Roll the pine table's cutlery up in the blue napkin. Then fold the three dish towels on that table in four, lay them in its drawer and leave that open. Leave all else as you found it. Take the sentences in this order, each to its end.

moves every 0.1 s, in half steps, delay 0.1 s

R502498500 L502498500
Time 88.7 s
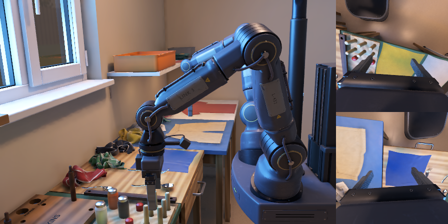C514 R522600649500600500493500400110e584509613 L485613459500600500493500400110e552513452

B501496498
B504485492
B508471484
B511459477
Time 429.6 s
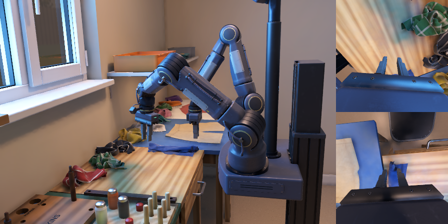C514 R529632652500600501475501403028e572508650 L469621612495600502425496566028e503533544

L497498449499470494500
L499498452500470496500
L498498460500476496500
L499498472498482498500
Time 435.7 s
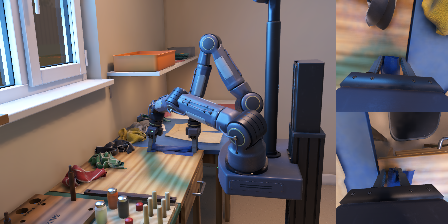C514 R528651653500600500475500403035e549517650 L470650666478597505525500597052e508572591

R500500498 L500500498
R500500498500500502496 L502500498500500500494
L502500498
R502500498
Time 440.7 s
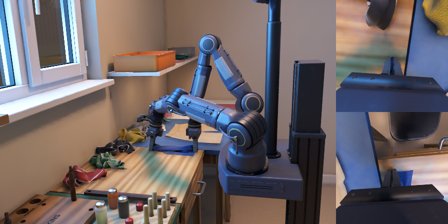C514 R528652653500600500476500403004e549517650 L470651666479597506525500597007e508572591

hold
R502500498500500500500
hold
hold
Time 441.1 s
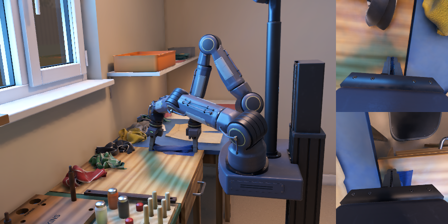C514 R528652653500600500476500403004e549517650 L470651666479597506525500597007e508572591

hold
hold
R500492498502500498500 L502494496500500498500
R498484496506500499500 L502486496504498496500
R498478496512500497500 L502478498511498495497
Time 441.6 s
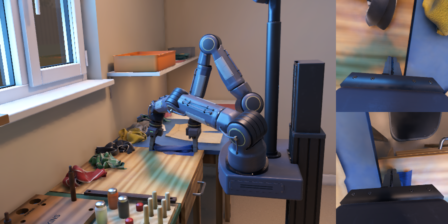C514 R528650653501600503476503403004e549516648 L470649666480598508524497597003e507571590

R500474498517500496500 L502474498515500496500
R500474498521500496500 L502476496519500494500
R500480498521500494500 L502478496521500494504
R500484498523500494500 L502480498523500494500
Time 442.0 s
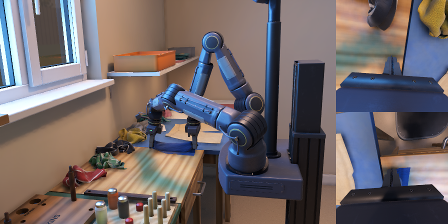C514 R528645653504599516476516404004e550514634 L471645666484597520524485596003e502565583

R500484498523500494500 L502484498523500494500
R502484498523500494500 L502486498523500494500
R500486498523500496500 L500486498523500494500
R500486498523500496500 L500484498523500494500
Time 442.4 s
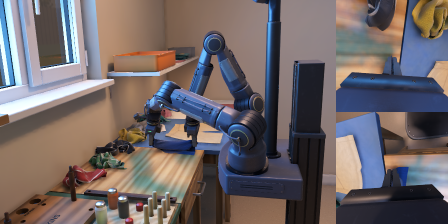C514 R528642653508594532477533408004e549515618 L471642666488593535523468592003e497562574

R502486498523500494500 L502482498523500494500
R502486498523500494500 L502486498523500494500
R500484498523500494500 L500486498523500494500
R500484496523500494500 L500484496523500494500
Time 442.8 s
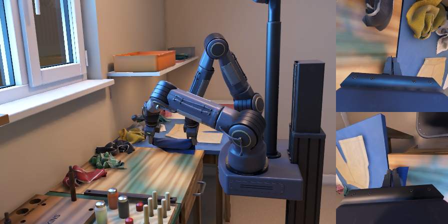C514 R527639652512587547478549415004e549518603 L471639666491586550521452585003e493561565

R502486496523500494500 L502484498523500494500
R502486498523500494500 L502484498523500494500
R500486498523500494500 L500486496523500494500
R500488496521500494500 L500486496523502494500
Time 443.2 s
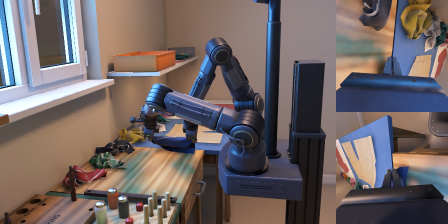C514 R527637652516577561481563425004e550524591 L470636665495576564518437576003e489563556

R500488496521500494500 L502488498523500494500
R500488498523500494500 L502488498523500494500
R500488498523500494500 L502488498523500494500
R502488498523500494500 L502488498523500494500
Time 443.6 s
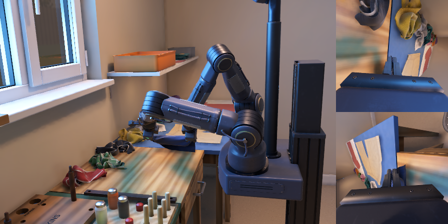C514 R527634651519565573484576437004e550531581 L470634665498565576516425564003e485568548

R502488498523500496500 L502488498523500494500
R502488498523500496500 L502488498523500494500
R500488498521500494500 L502490498523500494500
R500490498521500494500 L500490498523500494500
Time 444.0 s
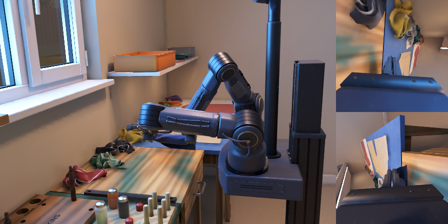C514 R527632651521552583487586450004e551538573 L470632664500551586512414550003e482579540

R502490498523500494500 L502490498521500494500
R502490498523500494500 L502490498523500494500
R502490500521500494500 L502490500523500496500
R500492500519500496500 L502492498519500496500
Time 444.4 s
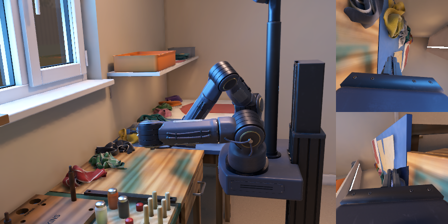C514 R527630651523536590491593465004e551547566 L470630664502536593509407536003e481594533

R502494500512500497500 L502494500512500497500
R502498500506500499500 L502496500
hold
hold
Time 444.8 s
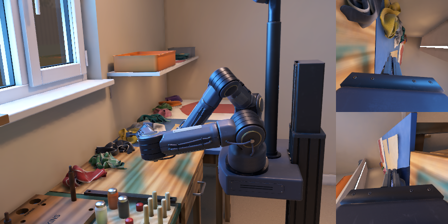C514 R527629650524531592493595470004e551550564 L470629664502531595507405530003e482600532

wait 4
R504500502 L504498502
hold
hold
R502498500
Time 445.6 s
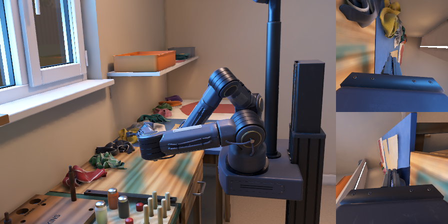C514 R527630651524531592492595470004e550550565 L470629664502531595507405531003e482600532

hold
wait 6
L502500500
R500502496498500502500 L500502496498502500500
R499504492494500501500 L501504494494502501500
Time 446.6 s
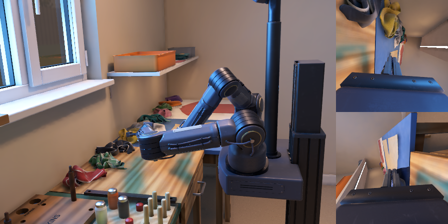C514 R527630650524531592492595470004e551550565 L470629664503531595507405531003e482600532

R499506492492500503500 L501506492492504501500
R501508492492500503500 L501506492492504501500
R499508492492500503500 L499508490492502501500
R499508492490500503500 L499510492490502501500
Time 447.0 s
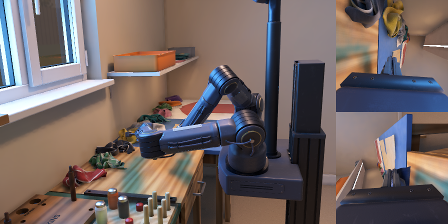C514 R527631649523537590491593464004e551547566 L470631662504536593509407536003e481597532

R501510494490500503500 L501512494490502503500
R500512496490498503500 L500510496490502503500
R500512498490498503500 L502510498490502503500
R502512500490500503500 L502512500490502501500
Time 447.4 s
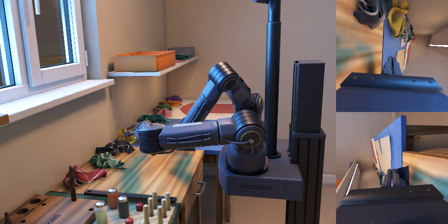C514 R526634647522544587489590457004e551544568 L469634661505544590511410543003e481592533

R502512500490500503500 L502512500492500501500
R502510502492500501500 L502510502492500503500
R504510502494500501500 L504510502492500503500
R504512502494500503500 L504512502492500503500
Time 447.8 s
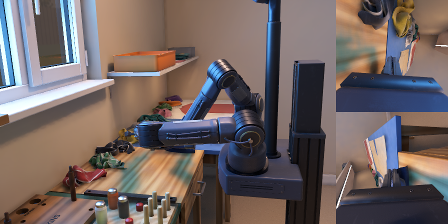C514 R526636648521551584488586451004e549543571 L469636661505550587513414549003e481589536

R502512504494500503500 L502510504494500501500
R502510504494500501500 L502510504494500501500
R502510504494500501500 L504510504494500501500
R504510504494500501500 L504508504494500503500
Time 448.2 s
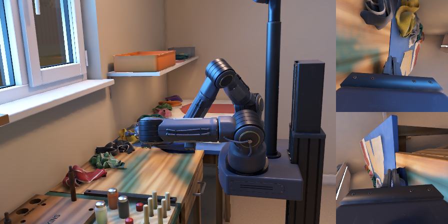C514 R526639648520555581487584447004e548542572 L470639662504554584514416553003e481586539

R503510506494500501500 L504510504494500501500
R503508506496500502500 L503508506496500502500
R503508506496500502500 L503508506496500502500
R503508506496500502500 L503508506496500502500
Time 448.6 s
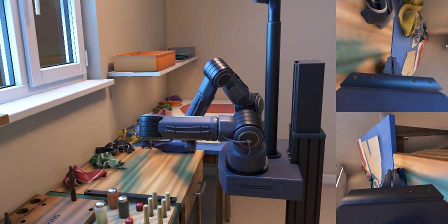C514 R527642650520558579486581444004e546542574 L470641663503557582515419556003e482585542

R503506508496500502500 L505506509
R503506508496500502500 L505506509496500500500
R505506509 L503506508496500502500
R505506509498500502500 L503506508
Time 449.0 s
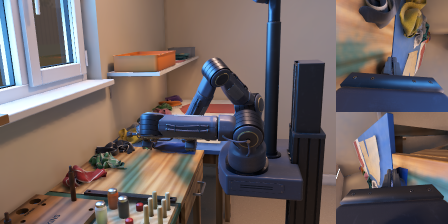C514 R527643651520561577485580441004e544542575 L470643665503560580515420559003e482584545

R503506508498500502500 L505506509498500502500
R503506508498500502500 L505504509
R503506508 L505504509498500500500
R503506508498500500500 L503506508498500500500
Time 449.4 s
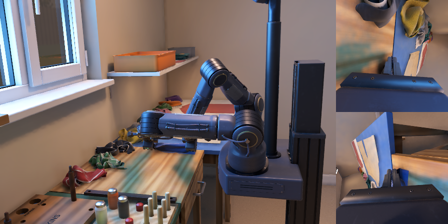C514 R528645653519562576484579440004e543542576 L471645667503561579516421560003e483584548

R505506509 L503504508
R505506509498500502500 L505504509498500502500
R505504509498500502500 L505504509
R503504510 L503504508498498500500
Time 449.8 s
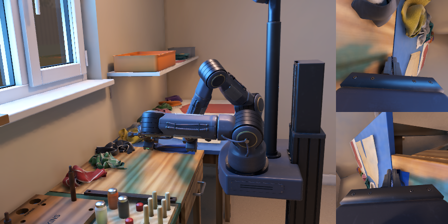C514 R528646655519563575484578439004e541543577 L472646669503562578516422561003e483584550

R503506508498500500500 L503506508498500500500
R503506508 L505506509
R505504509 L505504509
R505504509 L503502508
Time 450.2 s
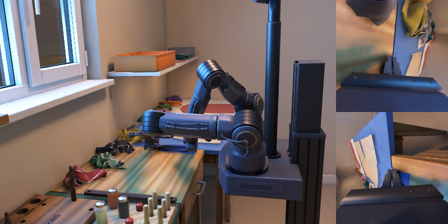C514 R529648657519564574484577438004e539544578 L472648671503563578516423562003e484585553

R503502506
L502500502
hold
hold
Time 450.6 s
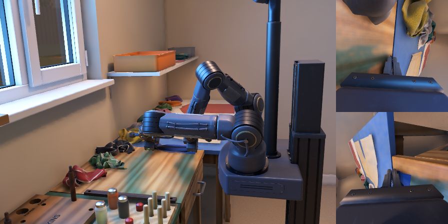C514 R529648658519564575484577438004e539545578 L472648672503563578516423562003e484585553

hold
R499498494 L503498494498498502500
R499498490498500500500 L501498490
R501500492
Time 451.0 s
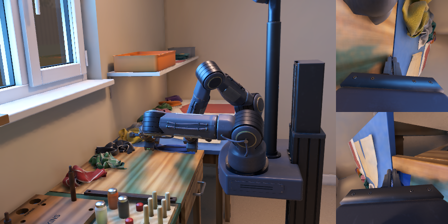C514 R529648657519564574484577438004e539544578 L472648671501563577516423562003e484583553

L500500496
hold
R502498500
R502498500500500502514 L502498500500500500515
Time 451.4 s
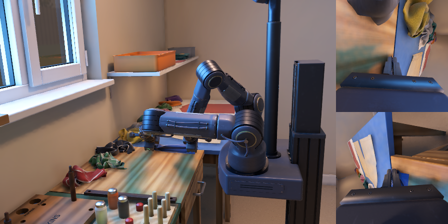C514 R529648657519565574484576437004e539544578 L472648670501563577516423562003e484583553

R504494504 L502494504
R503490508 L503490508
R503492506 L503492506
hold
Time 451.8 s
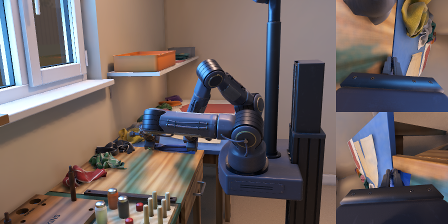C514 R529647658519565574484576437018e540543578 L472647671502563577516423562018e484583554

hold
hold
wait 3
R500496496502500500500 L500494496
R499492490 L499490492
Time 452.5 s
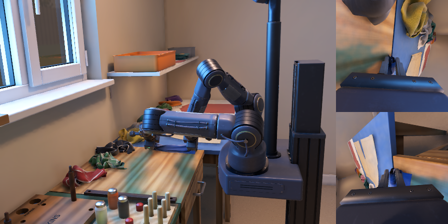C514 R529647658519564574484577438018e540543578 L472647671502563577516424562018e484583553

R500488486 L495488487
R500484484500498500503 L496486483500500500503
R500484482 L496482481
R500484482500500498500 L496482481
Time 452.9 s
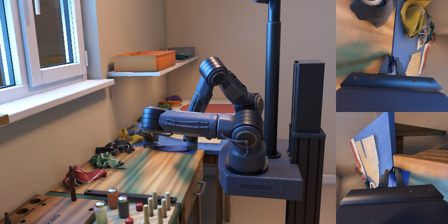C514 R529644654518564575484577438021e544540577 L471644668501563577516424562019e483581550

R498484482 L496482483498500500500
R498484482498500502500 L496482483
R500484484496500502500 L496482483496500500500
R500482484494500501503 L496482481494498499500
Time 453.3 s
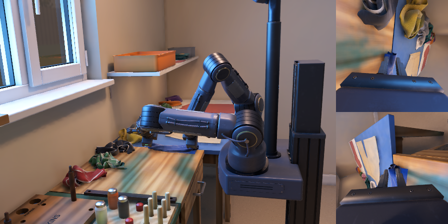C514 R528640650518565574484576437021e547536578 L469640664502565576515425564021e483577547

R500482484492500501500 L498482484492498499500
R500484486492500501500 L498482484492498501503
R499488488494500503500 L498486486494498501500
R501490492496502502500 L497490490494498499500
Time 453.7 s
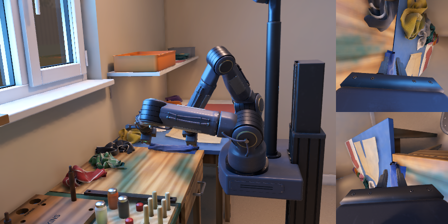C514 R527637647517570570483572432024e551530582 L468637660500569573514428568022e484571545

R500494496
hold
R502498500 L502498500
hold
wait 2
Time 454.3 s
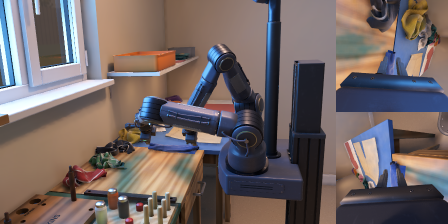C514 R527636647518570569483571432024e551529583 L468636660500570571514429569024e484570545

R500496498494500503500 L501492492496498498500
R498492498489500505503 L500486482490494495500
R498486498483500504500 L499480472483488492500
R498482498479500504500 L498476466479484490503
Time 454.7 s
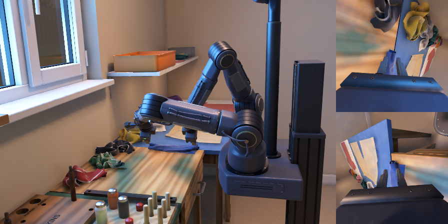C514 R527635646516575564481566427024e553524588 L468634656500575567508434574024e485565545

R498480498477500506500 L498474460477482489500
R496482498477500506504 L499476458479482490500
R494482497479500506500 L497476457479480490500
R494482499481500506500 L497478457479480490500
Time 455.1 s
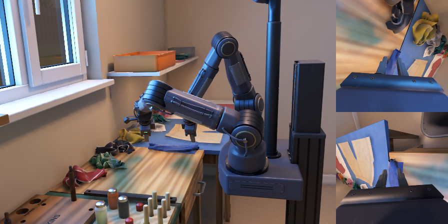C514 R525631646513586550479551417028e558514602 L467629647497585553491447584027e489554545

R496482500481500506500 L497478455481480492500
R496484500481500504500 L497482453483478492500
R494484499481500504500 L497484453485476490500
R492486499483500504500 L495486451485474490500
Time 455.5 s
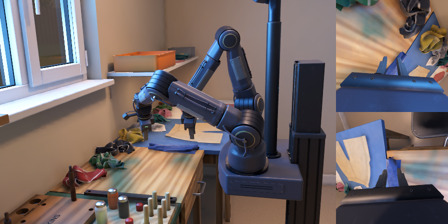C514 R524627646509593536477537410028e563509614 L465625636495592540471461587027e493546543

R494486501485500504500 L495486449485474490500
R494486503487498507500 L497486449485474492500
R494484503487498507500 L498486447487472493500
R494486501487500507500 L498486447487472493500e512480483
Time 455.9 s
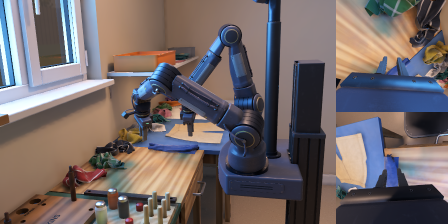C514 R522624646505596527477527407028e568506624 L464622626494595530453471583027e496540540

R492488501487500507500 L496488447487472495500
R490488501487498507500 L496490447489472495500
R492488501489498507500 L497490449490472495500
R492486501489500509500 L496490445489472495500
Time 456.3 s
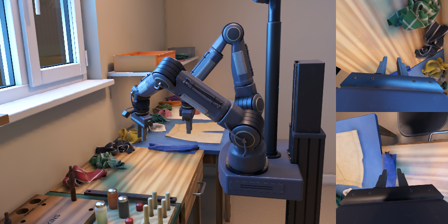C514 R520622647500598518477517404028e572505632 L463620615493598521435480574027e499535537

R490488503489500509500 L496490445488472497500
R490490503491500509500 L498490445490470497500
R490490501491500509500 L498492445492468497500
R490488501493498509500 L496494443492470497500
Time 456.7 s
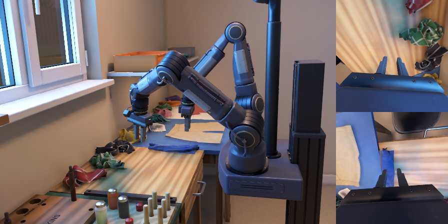C514 R517620647493599510475508403028e576505638 L462618603492599512420487558027e503531533

R490490503493498509500 L496494443492470497500
R490490503493500509500 L496494441494468497500
R490492503495500508500 L496496443496468500500
R488492503497500508500 L496496445496470500500
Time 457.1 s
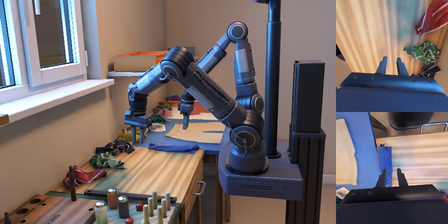C514 R515618648487599505476502403028e579505642 L461617591491599506408490538027e507527529

R490494501497500508500 L497498453496476500500
R494496501497500506500 L500498468498484500500
L500498482498490500500
hold
